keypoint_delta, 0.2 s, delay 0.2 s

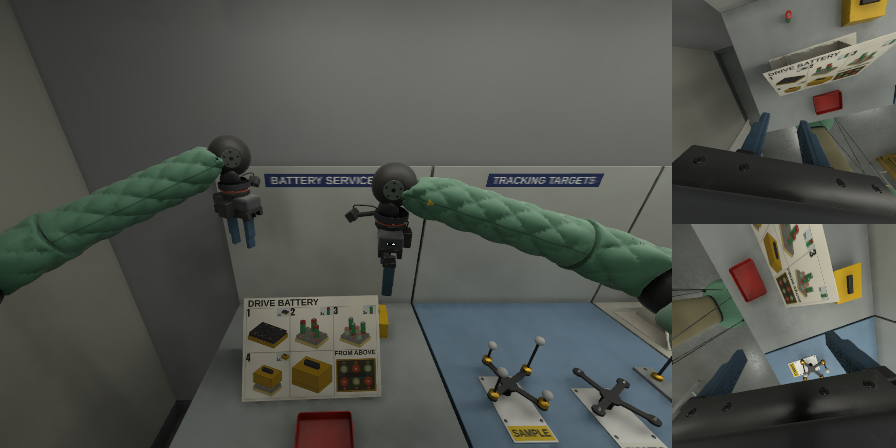R 115 335 473, 0 100 -1, 15 1 99, 110. L -234 292 553, -1 100 -1, 89 0 -46, 40. Base. Camera 790, 0 41 91, 100 0 0

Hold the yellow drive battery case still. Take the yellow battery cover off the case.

R500500499413502553586500448 L590500544496500495506500511 B500500500
